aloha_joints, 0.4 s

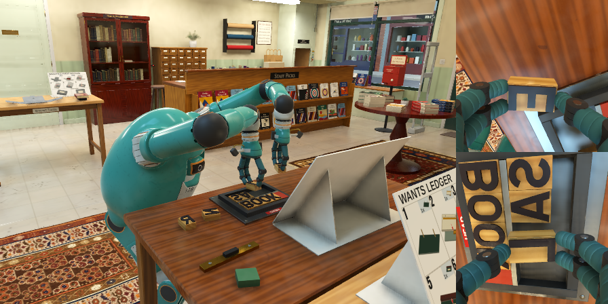R joints 134 60 -80 122 -75 91 127, 413 -92 71, 13 -9 -99, -80 58 -16, 45, tips 0 -31 145, 12 32 147, -12 31 146. L joints 140 57 -92 102 -65 84 10, 479 71 90, 1 -1 -100, 47 -88 1, 45, tips 0 31 145, 12 -31 146, -12 -31 146. Torso joints 369. Base. Camera 675 -1169 529, -30 90 -30, 95 32 2
[2.446, 0.991, -1.598, 1.772, -1.134, 1.470, 0.169, 0.36, 0.000, 0.031, 0.145, 0.012, -0.031, 0.146, -0.012, -0.031, 0.146, 2.334, 1.044, -1.402, 2.135, -1.317, 1.587, 2.211, 0.36, 0.000, -0.031, 0.145, 0.012, 0.032, 0.147, -0.012, 0.031, 0.146, 0.369, 0.000, 0.000, 0.000]

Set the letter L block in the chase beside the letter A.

[2.445, 0.991, -1.598, 1.772, -1.134, 1.470, 0.168, 0.24, 0.000, 0.016, 0.140, 0.012, -0.018, 0.144, -0.012, -0.018, 0.144, 2.314, 1.052, -1.405, 2.139, -1.327, 1.574, 2.204, 0.24, 0.000, -0.014, 0.141, 0.012, 0.018, 0.144, -0.012, 0.018, 0.144, 0.369, 0.000, 0.000, 0.000]
